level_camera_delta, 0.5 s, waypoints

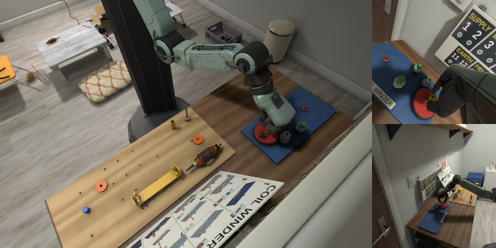R 256 594 363, 0 100 0, 71 0 -70, 11, tips 20 36 148, 21 77 150, 8 54 76, -13 52 67. Base. Camera 673, -4 84 54, 100 5 0

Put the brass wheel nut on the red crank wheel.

R500512501500500500489t501511497i502488497m500499501r500499501 B500500500
